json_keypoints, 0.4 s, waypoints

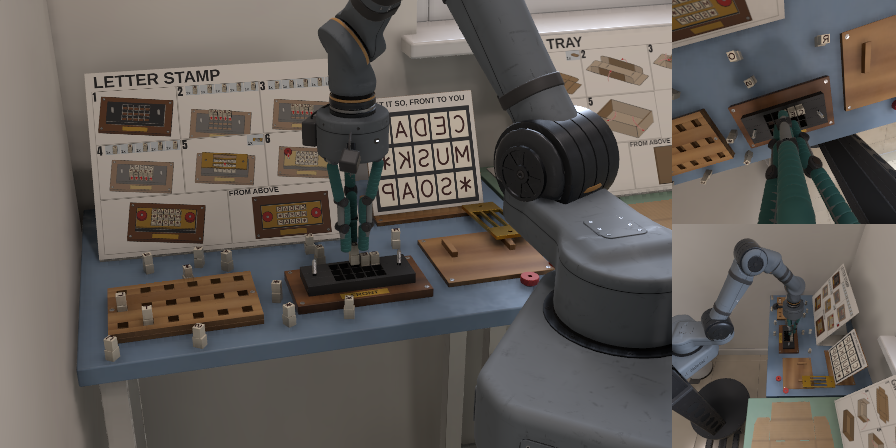R 484 -250 71, 0 0 -100, -40 -92 0, 14. Base. Camera -56 813 658, 43 -80 -43, -89 -46 -2
{"arm": {"points": [483.9, -249.8, 191.1, 490.9, -234.7, 71.0, 477.6, -265.6, 71.1]}, "base": [0.0, 0.0, 0.000]}

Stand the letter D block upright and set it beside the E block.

{"arm": {"points": [483.7, -249.7, 181.7, 487.9, -240.9, 61.7, 480.0, -259.2, 61.8]}}
